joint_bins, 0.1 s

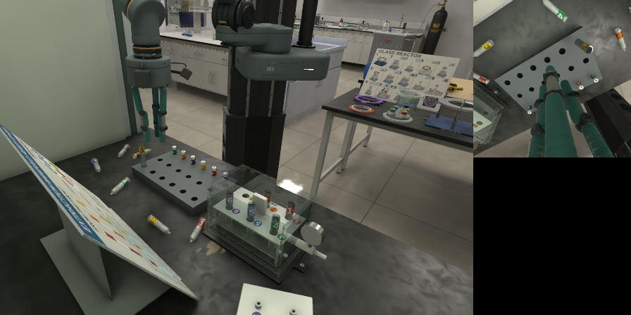R joints 66 -19 35 121 -5 27 -17, 344 -376 162, 1 0 -100, -62 -78 -1, 28. Torso joints 866. Camera 1062 -300 485, -86 17 -48, 17 98 5

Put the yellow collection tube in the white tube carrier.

135 131 131 125 127 128 115 55 128
